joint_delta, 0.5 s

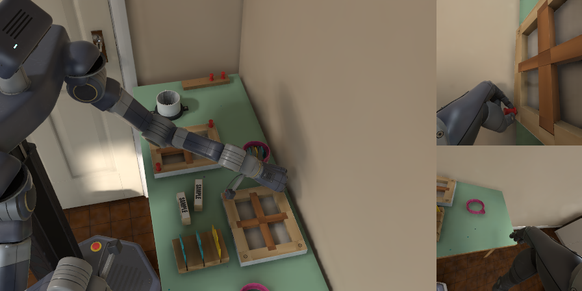R joints 73 45 -47 119 48 -108 21, 405 -337 183, -8 16 -98, 97 -20 -11, 96, tips 15 -12 123, 21 106 124, 4 106 125, -13 107 122, -28 104 102. L joints 19 40 -44 69 -8 -62 -1, 663 230 42, 20 54 -82, -95 30 -3, 0, tips 12 -36 123, 16 -57 126, 7 -45 62, -10 -43 56, -22 -41 51. Torso joints 584. Base. Camera 643 -654 1163, -14 66 -73, 98 22 2

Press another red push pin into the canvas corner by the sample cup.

R492505499495498500505500 L497493502464507519505499t505485495i503518493r500500500l501501500 T499 B500500500
